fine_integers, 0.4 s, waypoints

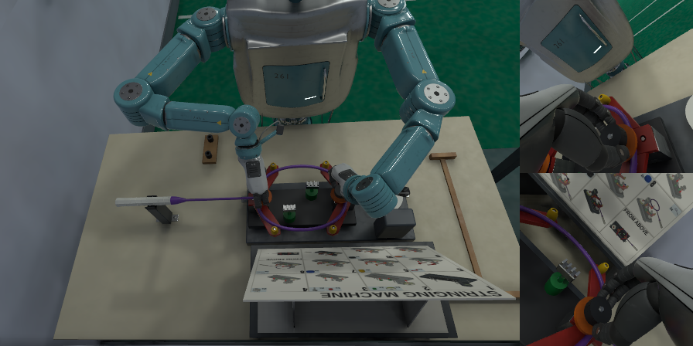R 508 -114 178, 0 0 -100, 100 9 0, 28, tips 7 24 123, 23 69 125, 5 65 124. L 508 104 179, 0 -1 -100, 93 37 0, 31, tips 20 -23 124, 24 -69 125, 6 -69 126. Base. Camera 868 -50 972, -47 -8 -88, 0 100 -9
50845,-11418,17827,21233,23129,-37,2824,738,2400,12343,2310,6914,12508,533,6533,12414,50767,10371,17890,17691,25944,-99,3123,1986,-2275,12445,2386,-6946,12538,634,-6850,12572,0,0,0

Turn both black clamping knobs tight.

50673,-11162,17798,14304,28026,-109,3460,1054,2141,12342,2310,7316,12506,534,6785,12412,50779,10425,17837,10228,29701,-69,3695,1937,-2023,12443,2388,-7201,12538,638,-7139,12478,0,-15,-2
